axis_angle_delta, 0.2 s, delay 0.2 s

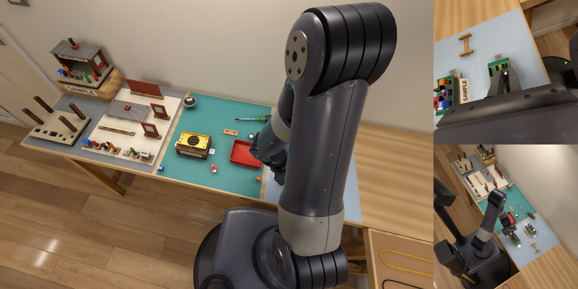R 314 -43 51, 2 -68 -74, -100 0 -3, 16. Base. Head 14 60. Camera 5 171 706, 49 12 -86, 24 -97 0

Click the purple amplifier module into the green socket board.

position: -0.1 0.1 -1.5; rotation: -0.97 0.04 -0.25 1.6; gripper: 0.0
base: 0.0 0.0 0.0
